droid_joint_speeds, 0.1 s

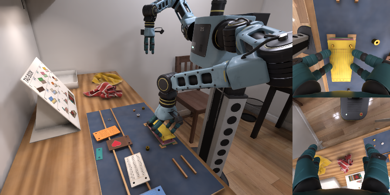R joints -14 136 29 129 -49 70 139, 353 -210 294, 0 0 -100, 0 100 0, 112, tips 19 -66 131, 19 66 131, -19 66 131, -19 -66 131. L joints 70 82 -101 128 -113 68 72, 331 302 39, 1 0 -100, 94 34 1, 42, tips 19 30 115, 19 -29 114, -19 -28 114, -19 30 115. Torso joints 722. Base. Camera 454 801 440, -8 -90 -43, -100 8 2

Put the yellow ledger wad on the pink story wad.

[0.00, 0.00, 0.00, 0.00, 0.00, 0.00, 0.00, 0.00, 0.000, 0.000, 0.000, 0.000, 0.000, 0.000, 0.000, 0.000, 0.000, 0.000, 0.000, 0.000, -0.04, -0.04, -0.03, -0.04, -0.05, -0.05, 0.02, 0.75, 0.000, 0.000, 0.000, 0.000, 0.000, 0.000, 0.000, 0.000, 0.000, 0.000, 0.000, 0.000, 0.000, 0.000, 0.000, 0.00]
